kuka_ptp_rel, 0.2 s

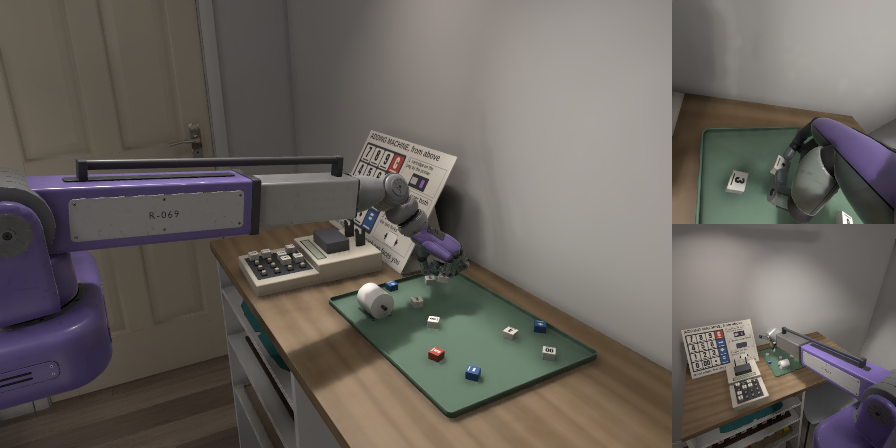R joints -7 82 187 -30 -56 64, 811 33 40, 7 8 -99, 72 -69 0, 0, tips 18 32 104, 19 62 105, 6 33 76, -8 29 70, -17 30 61. Torso joints 695. Base. Camera 163 -818 558, 40 85 -34, 90 -44 -4

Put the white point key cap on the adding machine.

PTP_REL {A1 -0.35, A2 1.59, A3 -47.6, A4 9.74, A5 4.80, A6 -17.61}
SET_index({index_x 0.3, index_y -1.2, index_z -0.6})
SET_middle({middle_x 0.0, middle_y -0.7, middle_z -2.5})
SET_ring({ring_x 0.1, ring_y -0.6, ring_z -2.0})
